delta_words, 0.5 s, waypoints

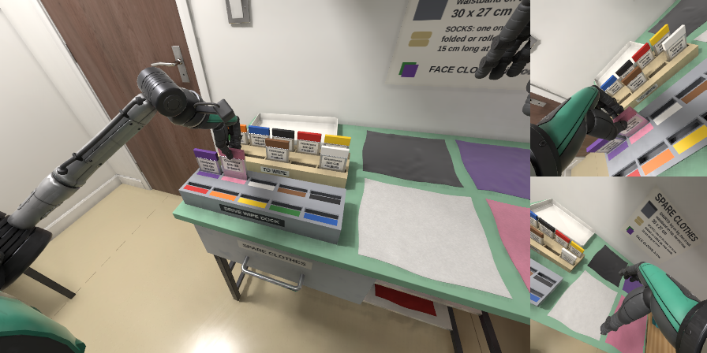R 278 101 257, 0 100 0, 34 0 94, 96, tips 15 -12 123, 21 106 124, 4 106 125, -13 107 122, -28 104 102. L -104 294 438, 2 100 7, -46 8 -88, 3, tips 16 -35 124, 23 -54 126, 4 -53 125, -12 -51 122, -28 -50 109. Base. Head 20 30. Camera 1230, -5 66 75, 100 7 0

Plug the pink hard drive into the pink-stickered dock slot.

R right 0 L down 18 close 3t502471487i496521490m500505498r501505498l500499500 B500500500
